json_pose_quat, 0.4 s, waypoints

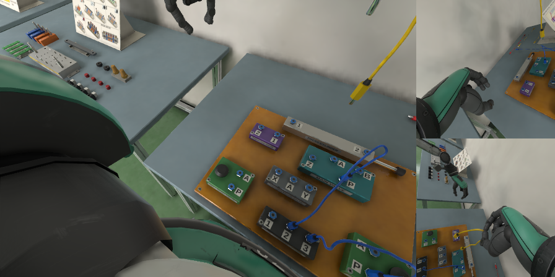R 388 5 1376, 0 4 -100, 64 77 4, 0, tips 18 39 107, 19 53 108, 7 44 66, -10 41 59, -21 40 54. L 435 310 1133, 11 -28 -95, -82 52 -25, 31, tips 15 -24 124, 24 -70 125, 6 -70 125, -10 -40 66, -21 -39 60. Base. Head 35 52. Camera 106 41 1315, 42 35 -83, 57 -82 -6
{"right": {"position": [0.388, 0.005, 1.376], "rotation": [0.005, -0.339, -0.941, -0.022], "gripper": 0.000, "thumb": [0.018, 0.039, 0.107], "index": [0.019, 0.053, 0.108], "middle": [0.007, 0.044, 0.066], "ring": [-0.010, 0.041, 0.059], "little": [-0.021, 0.040, 0.054]}, "left": {"position": [0.435, 0.310, 1.133], "rotation": [0.015, 0.465, -0.872, 0.151], "gripper": 0.031, "thumb": [0.015, -0.024, 0.124], "index": [0.024, -0.070, 0.125], "middle": [0.006, -0.070, 0.125], "ring": [-0.010, -0.040, 0.066], "little": [-0.021, -0.039, 0.060]}, "base": [0.000, 0.000, 0.000], "head": [0.613, 0.909]}

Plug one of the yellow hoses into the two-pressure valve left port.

{"right": {"position": [0.381, 0.007, 1.378], "rotation": [0.003, -0.338, -0.941, -0.021], "thumb": [0.018, 0.043, 0.105], "index": [0.020, 0.050, 0.106], "little": [-0.021, 0.041, 0.053]}, "left": {"position": [0.429, 0.312, 1.135], "rotation": [0.014, 0.464, -0.872, 0.153], "middle": [0.006, -0.071, 0.125]}, "base": [-0.031, 0.011, 0.002], "head": [0.610, 0.907]}
